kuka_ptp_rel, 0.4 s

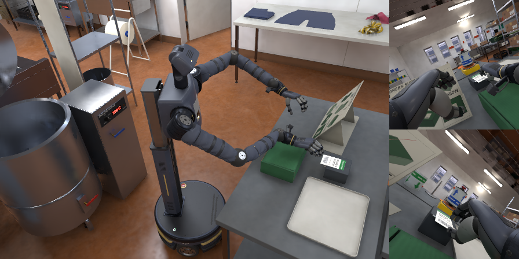R joints 54 4 -65 58 -33 -70 90, 766 -86 927, 65 -28 -71, 65 -27 71, 20, tips 15 30 124, 21 64 125, 4 66 125, -13 66 121, -27 68 110. L joints 94 50 -112 87 17 8 90, 677 157 1026, 32 -53 -79, -73 39 -56, 60, tips 15 -9 124, 21 -84 125, 4 -84 125, -12 -85 122, -27 -87 109. Torso joints 706. Base. Camera 356 -1320 2104, -15 76 -63, 99 13 -8

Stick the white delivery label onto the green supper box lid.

R: PTP_REL {A1 2.15, A2 -3.45, A3 0.01, A4 -13.07, A5 -1.86, A6 7.69, A7 5.29}
R: GRIP(22.6)
R: SET_thumb({thumb_x -0.6, thumb_y -8.2, thumb_z 1.7})
R: SET_index({index_x 0.0, index_y 4.2, index_z 0.6})
R: SET_middle({middle_x 0.0, middle_y 0.4, middle_z 1.8})
L: PTP_REL {A1 0.04, A2 0.00, A3 -0.01, A4 0.08, A5 0.00, A6 -0.09, A7 0.01}
L: GRIP(59.4)
